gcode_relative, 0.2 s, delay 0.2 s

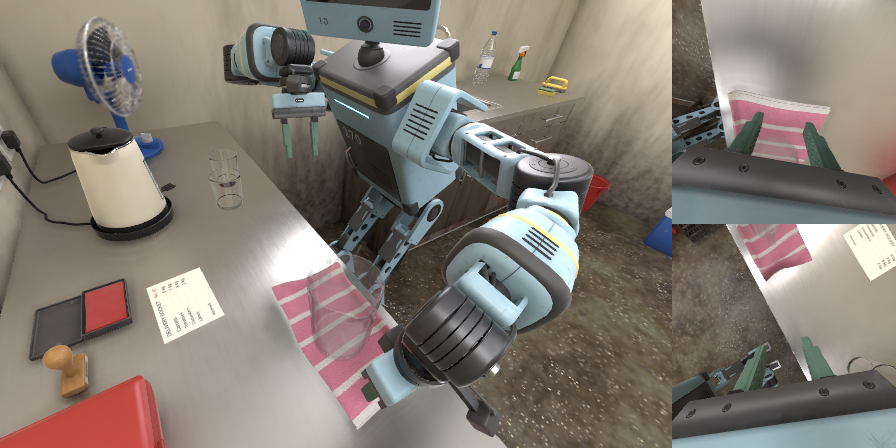R 388 134 1110, 9 34 -94, 96 -27 0, 48. L 485 587 953, -1 -27 -96, 100 0 -1, 56. Camera 685 717 1413, -45 -65 -61, -84 54 5

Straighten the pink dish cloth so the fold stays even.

T1 G91 G1 X0.0 Y-0.1 Z0.0
T2 G91 G1 X0.3 Y-1.1 Z-8.5
